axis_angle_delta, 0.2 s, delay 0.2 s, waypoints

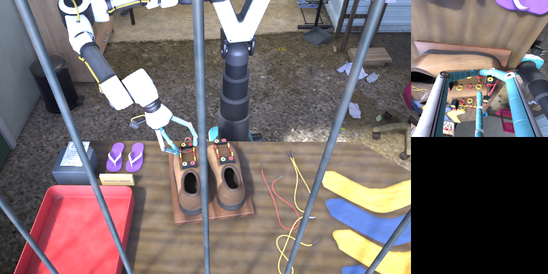R 459 -300 905, 8 31 -95, -90 43 7, 38, tips 0 -9 199, 6 3 200, -52 30 200. Base. Camera 1298 -305 1835, -69 8 -72, 14 99 -2

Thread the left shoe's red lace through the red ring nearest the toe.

position: 0.0 -0.7 -0.2; rotation: 0.77 0.20 0.60 5.9; gripper: 3.4; thumb: 0.0 0.3 -0.1; index: -0.4 -0.5 -0.2; middle: 0.0 0.0 0.0
base: 0.0 0.1 0.0
